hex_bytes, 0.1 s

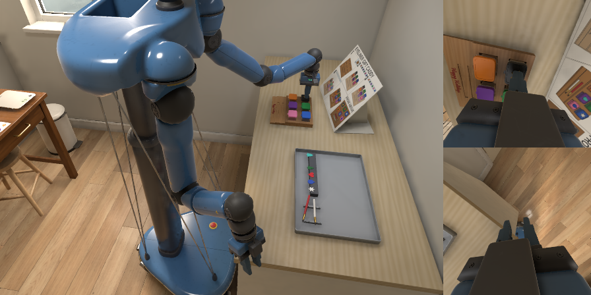R 76 880 463, 18 96 -22, -76 0 -65, 28. L 439 937 1451, 0 100 0, 99 0 -15, 0. Base. Camera 1840, -1 67 74, 100 1 0

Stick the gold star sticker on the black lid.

800800800800800800B47800800800800800800FFD800800800
